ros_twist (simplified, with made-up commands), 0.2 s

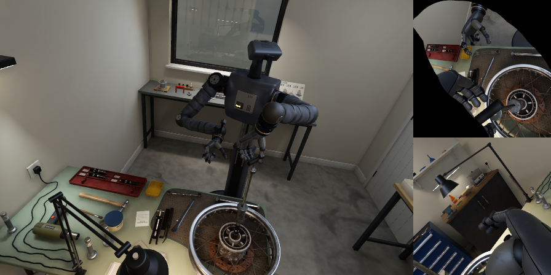R 501 45 443, 57 78 -26, 81 -59 0, 75, tips 15 2 124, 24 92 126, 6 92 125, -10 41 65, -22 39 59. L 618 250 621, 14 31 -94, 39 86 34, 34, tips 15 -22 124, 22 -71 125, 4 -71 126, -12 -72 121, -27 -74 109. Base. Camera 1359 403 1157, -75 -38 -54, -51 85 11

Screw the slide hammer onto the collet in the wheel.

right_twist: {linear: {x: 0.000, y: 0.000, z: 0.000}, angular: {x: 0.00, y: 0.00, z: 0.00}}
right_gripper: {position: 0.075}
right_thumb: {thumb_x: 0.000, thumb_y: 0.000, thumb_z: 0.000}
right_index: {index_x: 0.000, index_y: 0.000, index_z: 0.000}
right_middle: {middle_x: 0.000, middle_y: 0.000, middle_z: 0.000}
right_ring: {ring_x: 0.000, ring_y: 0.000, ring_z: 0.000}
right_little: {little_x: 0.000, little_y: 0.000, little_z: 0.000}
left_twist: {linear: {x: 0.003, y: -0.001, z: 0.051}, angular: {x: 0.00, y: 0.00, z: 0.35}}
left_gripper: {position: 0.034}
left_thumb: {thumb_x: 0.000, thumb_y: 0.000, thumb_z: 0.000}
left_index: {index_x: 0.000, index_y: 0.000, index_z: 0.000}
left_middle: {middle_x: 0.000, middle_y: 0.000, middle_z: 0.000}
left_ring: {ring_x: 0.000, ring_y: 0.000, ring_z: 0.000}
left_little: {little_x: 0.000, little_y: 0.000, little_z: 0.000}
cmd_vel: {linear: {x: 0.000, y: 0.000}, angular: {z: 0.00}}
